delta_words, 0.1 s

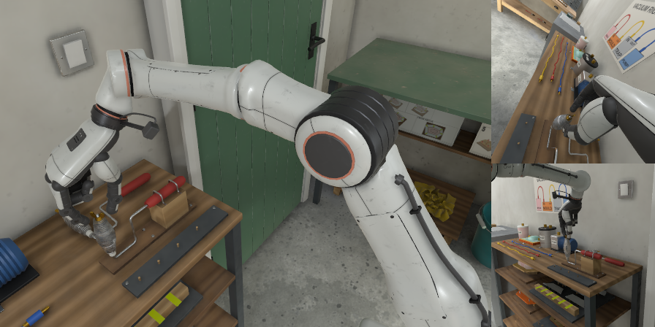R -312 532 517, 0 100 0, -82 0 -57, 19, tips 22 37 176, 22 93 178, 9 62 105, -14 58 93, -31 55 84. Camera 696, -1 62 78, 100 2 0

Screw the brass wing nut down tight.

R close 5t500504500i500496500m500500500r500500500l500500500
